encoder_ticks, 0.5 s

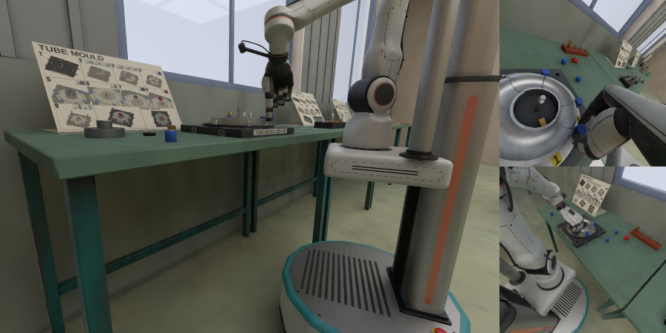R joints -31 -12 132 -63 91 96, 400 48 890, 1 0 -100, 21 -98 0, 9, tips 22 43 176, 23 84 178, 9 64 89, -15 61 80, -31 60 72. Torso joints 378. Base. Camera 161 920 888, 33 -92 -21, -94 -34 3
1698,1908,3553,1332,3083,3141,9,22,43,176,23,84,178,9,64,89,-15,61,80,-31,60,72,378,0,0,2048

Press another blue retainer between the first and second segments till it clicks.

1695,1903,3552,1330,3093,3134,0,26,77,164,28,52,164,9,64,89,-14,61,79,-31,60,72,378,0,0,2048
